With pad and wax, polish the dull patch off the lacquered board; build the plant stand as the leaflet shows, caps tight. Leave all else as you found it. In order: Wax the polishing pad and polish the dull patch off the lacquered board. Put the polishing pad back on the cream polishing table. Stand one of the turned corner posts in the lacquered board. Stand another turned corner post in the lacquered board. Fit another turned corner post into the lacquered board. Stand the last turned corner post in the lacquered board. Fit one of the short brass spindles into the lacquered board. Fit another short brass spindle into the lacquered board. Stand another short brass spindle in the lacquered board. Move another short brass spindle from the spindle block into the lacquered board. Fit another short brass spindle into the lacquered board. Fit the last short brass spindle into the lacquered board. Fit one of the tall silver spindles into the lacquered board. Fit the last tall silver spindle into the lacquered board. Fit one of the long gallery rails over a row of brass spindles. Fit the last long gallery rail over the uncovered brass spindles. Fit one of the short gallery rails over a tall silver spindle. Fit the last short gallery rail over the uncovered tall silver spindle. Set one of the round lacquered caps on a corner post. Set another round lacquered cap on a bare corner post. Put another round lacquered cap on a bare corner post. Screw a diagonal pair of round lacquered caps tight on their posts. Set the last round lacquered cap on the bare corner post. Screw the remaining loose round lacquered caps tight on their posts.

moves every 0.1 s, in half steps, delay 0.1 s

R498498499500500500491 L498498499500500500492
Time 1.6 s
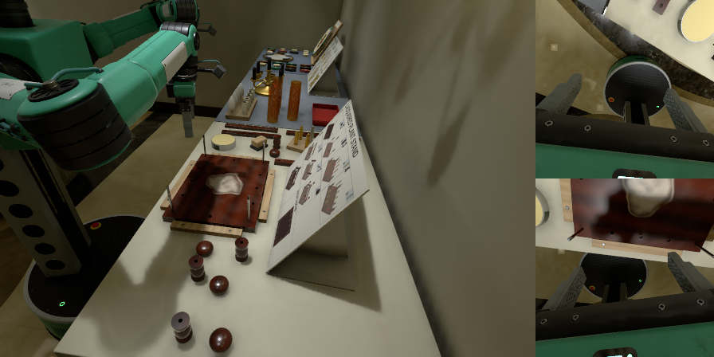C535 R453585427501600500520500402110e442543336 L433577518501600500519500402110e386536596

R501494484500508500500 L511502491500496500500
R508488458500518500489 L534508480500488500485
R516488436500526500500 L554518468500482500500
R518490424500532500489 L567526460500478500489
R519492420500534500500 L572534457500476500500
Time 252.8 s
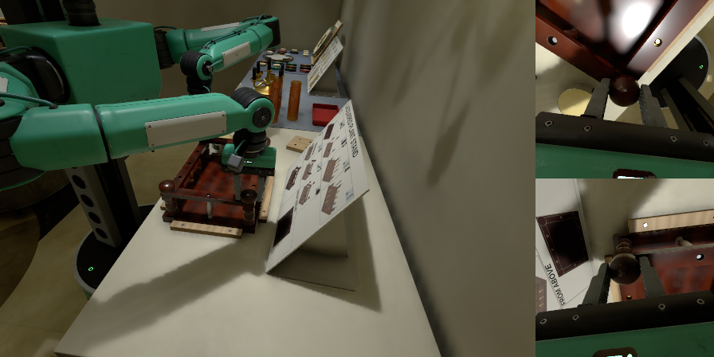C535 R498605376500600500401500516038e417547328 L456606452501600499403501477039e502538531

R497498501500610500500 L499498504502610501500e502514501
R497498501500610500500 L499498504500612500500
R499498502500610500500e503492503 L499498504500610500500e501508504
R499496502500612500500 L499498504500612500500
R499498502500612500500 L499498504500612500500
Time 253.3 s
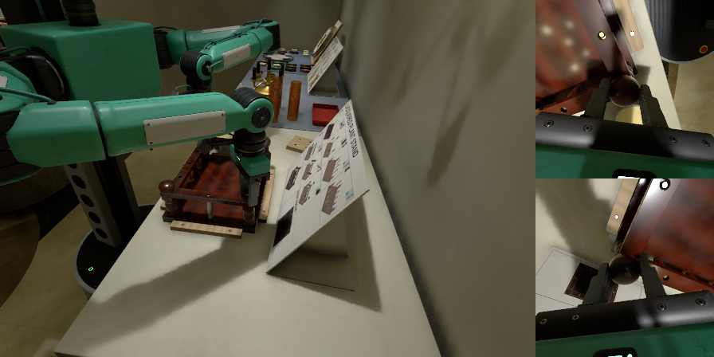C535 R497605376500600500464500593038e417546329 L456606452500600499431501572039e502541531

R499498502500612500500 L499500502500610500500e502512501
R499498502500610500500 L499500502500610500500
R499498502500610500500 L499500502500610500500
R499498502500612500500e504490506 L499500502500610500500e502512501
R499498502500610500500 L499498502500610500500
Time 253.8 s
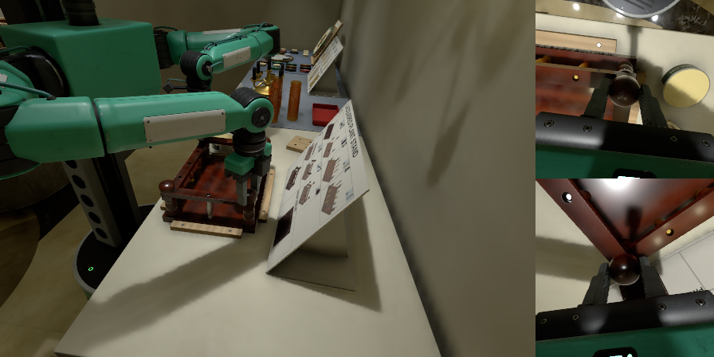C535 R498605376500600500563500578038e417544329 L456606453500600500528500596039e503545531

R499498502500610500500 L499498502500612500500
R500498500500612500500 L500498500500612500500e500506500
R500496500500610500500 L500498500500610500500
R500496500500610500500e504488506 L498498499500610500500
R500496500500612500500 L498498499498612499500
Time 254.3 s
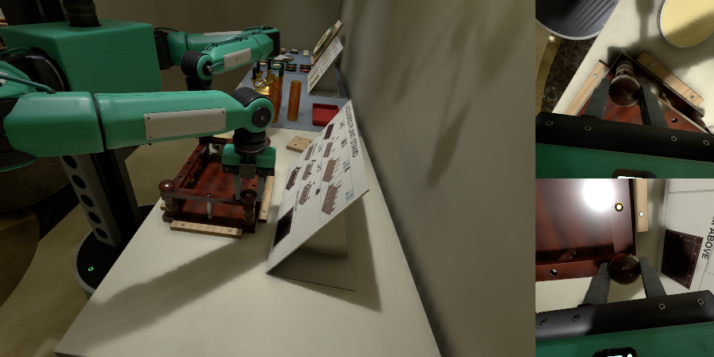C535 R498605376500600500599500485038e417542329 L456606453500600500597500524039e503547531

R500496500500604500500 L498498499498604499500e501510503
R500496500500564500500 L498498499500566500500
R500496500500522500500
hold
hold
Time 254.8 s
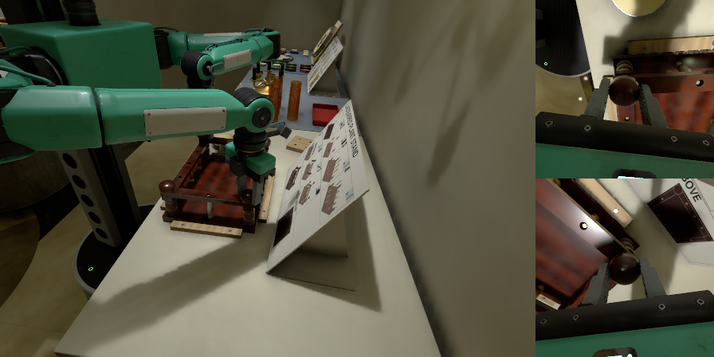C535 R498605376500600500573500431038e417540330 L457606453501600500593499464039e503548531

R500496500500500500511 L496498501500500500511
hold
hold
hold
R497498501500492500500 L499498502500492500500
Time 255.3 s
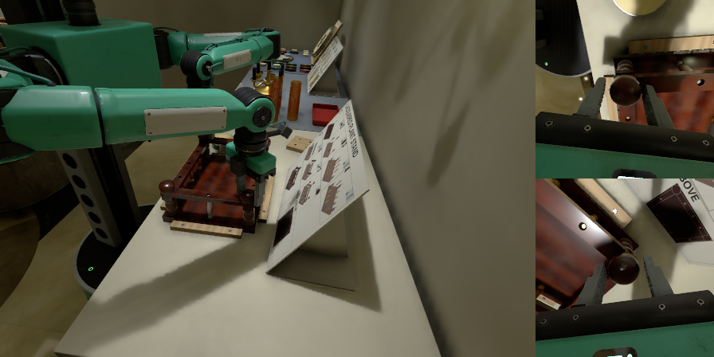C535 R498604376500600500572500431049e417539330 L456606453501600500593500464050e503548531

R497498501500454500500 L500498500500454500500
R497498501500412500500 L498500499500412500500e499490502
R497500501500392500500 L496500501500392500500
R497500501500388500500e504508501 L496498501500388500500
R497498501500388500500 L497498501500388500500
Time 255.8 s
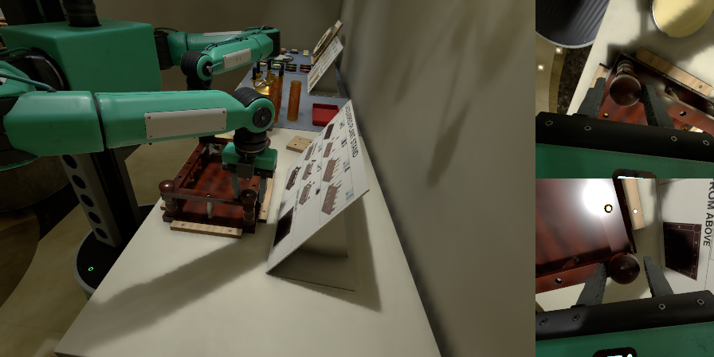C535 R498605376500600500599500489049e417542329 L456606453500600500596500528050e503547531

R497498503500390500500 L499500502501390498500
R497498501500390500500 L497500501501390498500
R498498499501390498500 L498498499500390500500e499490502
R497498501501390498500 L498498499500390500500
R497498501500390500500 L498498499500390500500
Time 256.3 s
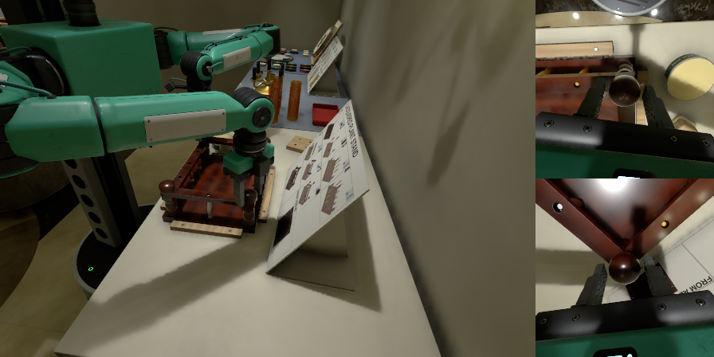C535 R498605376500600500559500581049e417544329 L456606453500600500523500597050e503544531

R497498501498390499500e507502505 L500498500500388500500
R499498502498388499500 L500498500500388500500
R497496501500388500500 L499498502501390498500e498486499
R498498499500390500500 L499498502500390500500
R498498499500390500500 L500498500500388500500
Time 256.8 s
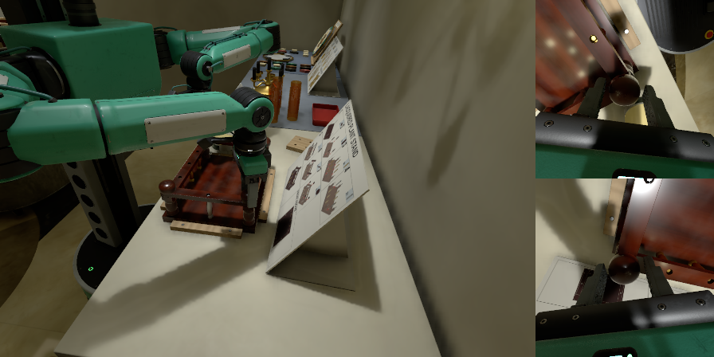C535 R498605376500600500460500591049e417545329 L456606453500600500428501569050e503542531

R497500501500390500500 L500498500500390500500
R499498502500390500500 L499498502500390500500e497484501
R499498502500388500500 L499498502500388500500
R497498501500390500500 L497498501500390500500
R498498499500390500500e502504501 L499500502500390500500
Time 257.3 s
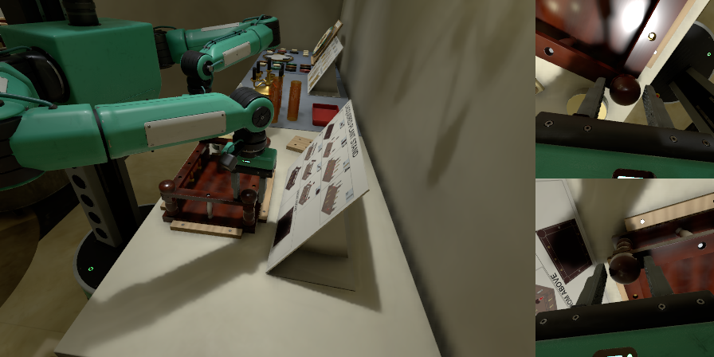C535 R498605376500600500401500511049e417548328 L457606452500600499404500472050e502538531

R500498500500388500500 L499500502500390500500
R499498502500390500500 L499498502500390500500
R499498502500390500500 L497498501500388500500e496490499
R499498502498388499500e505504504 L497498501500388500500
R499498502498388499500 L499498504500390500500
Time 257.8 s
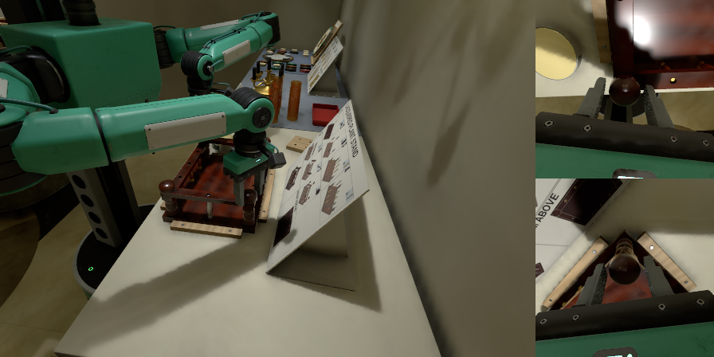C535 R498605376500600500440500420049e417549328 L457606453500600500476500403050e501535531

R499496502500388500500 L499498504500390500500
R497498501500390500500 L497500501500390500500e496484499
R497498501500398500500 L497500501500396500500
R497498501500434500500 L497498501500434500500
L497498501500478500500
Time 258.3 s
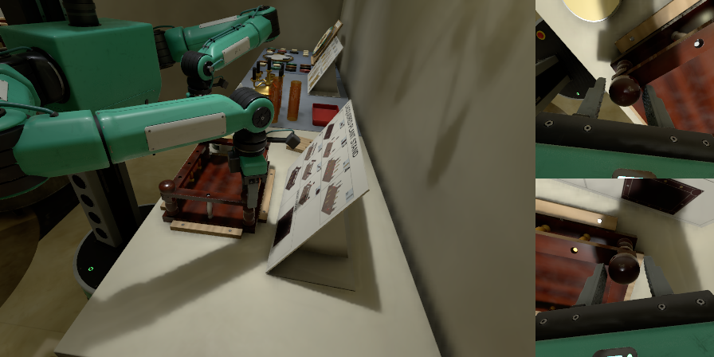C535 R498604376501600500534500406049e417550328 L457606453500600500567500426050e500531531

hold
R499498502500500500460 L499498502498500499460
R499498502500500500460 L499498502498500499460
R497498501498500499460 L497498501500500500461
hold
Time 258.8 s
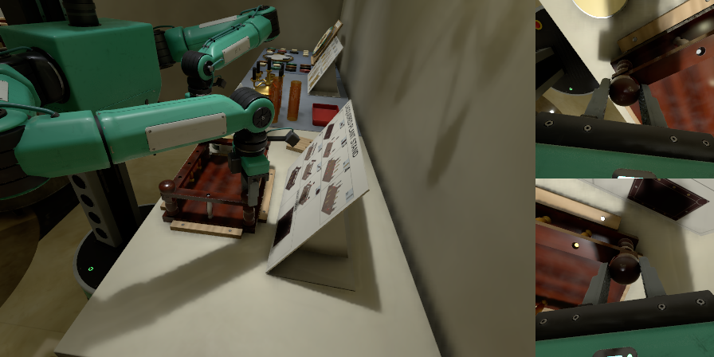C535 R498605376500600500538500407038e417551328 L457606453500600499570500429038e500531531

R498498499500508500500 L497498501500508500500
R498498499500548500500e505494504 L497498501500548500500
R498498499498588499500 L497498501500588500500
R498498499500606500500 L497498501500606500500
R498498499500612500500 L497498501500612500500e504514501
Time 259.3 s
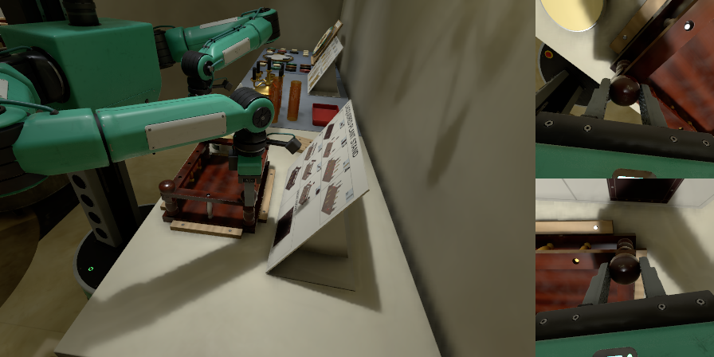C535 R498605376501600500494500400038e417550328 L457606453500600500533500406038e501533531

R497498501500612500500 L497498501500612500500
R497498501500610500500 L497498501500612500500
R497498501500610500500e503492503 L497498501500612500500e502514501
R497498501500610500500 L497498501500612500500
R497498501500610500500 L497498501500610500500
